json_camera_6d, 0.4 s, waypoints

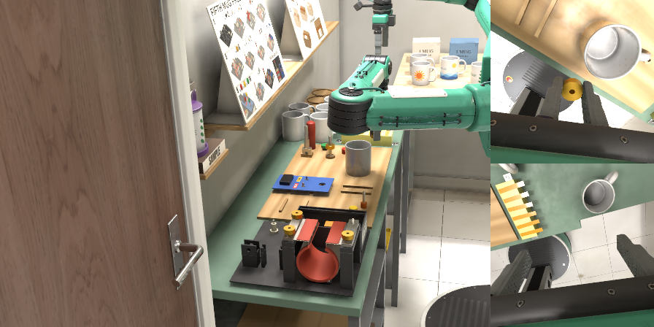R 489 -418 2267, 7 92 39, 38 -39 84, 110. L 392 -87 1907, 7 91 40, -10 -39 92, 24. Base. Camera 849, -7 -92 -39
{"right": {"position": [0.489, -0.418, 2.267], "rotation": [-0.920, -0.092, 0.380, 0.384, -0.386, 0.838], "gripper": 0.110}, "left": {"position": [0.392, -0.087, 1.907], "rotation": [-0.993, 0.102, -0.063, -0.099, -0.390, 0.915], "gripper": 0.024}, "base": [0.000, 0.000, 0.000]}

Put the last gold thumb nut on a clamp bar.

{"right": {"position": [0.489, -0.418, 2.266], "rotation": [-0.921, -0.092, 0.380, 0.384, -0.388, 0.838], "gripper": 0.110}, "left": {"position": [0.362, -0.042, 1.775], "rotation": [-0.832, 0.275, -0.482, -0.551, -0.293, 0.782], "gripper": 0.000}, "base": [0.000, 0.000, 0.000]}
